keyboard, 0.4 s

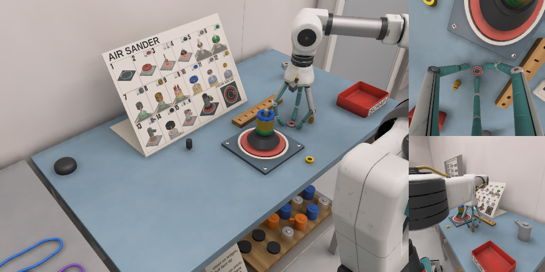R 263 692 943, 0 100 0, -58 0 81, 39, tips 0 -26 199, 22 13 199, -23 13 200. Base. Camera 705, -1 62 79, 100 1 0

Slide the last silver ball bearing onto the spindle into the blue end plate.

> x9 thumb 0 5 0 index -4 -2 0 middle 4 -2 0
